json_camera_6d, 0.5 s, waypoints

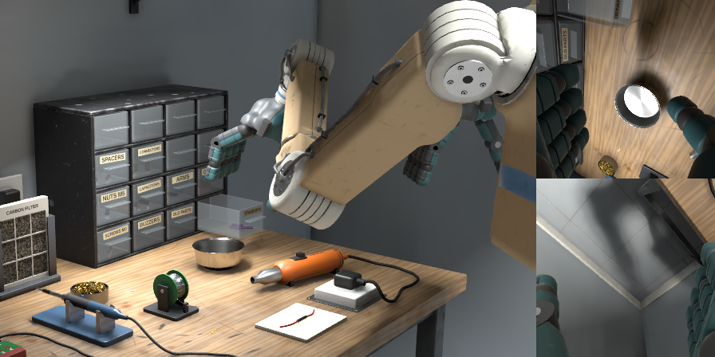R 389 -21 1809, -2 97 23, -99 2 -15, 156, tips 0 -96 181, 43 93 184, 14 93 184, -14 93 184, -43 93 184. L -35 8 1721, -41 82 40, 80 53 -27, 98, tips 0 63 181, 43 -60 184, 14 -60 184, -14 -60 184, -43 -60 184. Camera 556, 2 -97 -23
{"right": {"position": [0.389, -0.021, 1.809], "rotation": [0.156, 0.225, -0.962, -0.988, 0.021, -0.155], "gripper": 0.156, "thumb": [0.000, -0.096, 0.181], "index": [0.043, 0.093, 0.184], "middle": [0.014, 0.093, 0.184], "ring": [-0.014, 0.093, 0.184], "little": [-0.043, 0.093, 0.184]}, "left": {"position": [-0.035, 0.008, 1.721], "rotation": [0.431, -0.210, 0.878, 0.803, 0.532, -0.267], "gripper": 0.098, "thumb": [0.000, 0.063, 0.181], "index": [0.043, -0.060, 0.184], "middle": [0.014, -0.060, 0.184], "ring": [-0.014, -0.060, 0.184], "little": [-0.043, -0.060, 0.184]}}

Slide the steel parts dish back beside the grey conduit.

{"right": {"position": [0.389, -0.020, 1.809], "rotation": [0.156, 0.226, -0.962, -0.988, 0.022, -0.155], "gripper": 0.156, "thumb": [0.000, -0.096, 0.181], "index": [0.043, 0.093, 0.184], "middle": [0.014, 0.093, 0.184], "ring": [-0.014, 0.093, 0.184], "little": [-0.043, 0.093, 0.184]}, "left": {"position": [-0.039, 0.003, 1.719], "rotation": [0.439, -0.208, 0.874, 0.800, 0.533, -0.275], "gripper": 0.100, "thumb": [0.000, 0.065, 0.181], "index": [0.043, -0.062, 0.184], "middle": [0.014, -0.062, 0.184], "ring": [-0.014, -0.062, 0.184], "little": [-0.043, -0.062, 0.184]}}
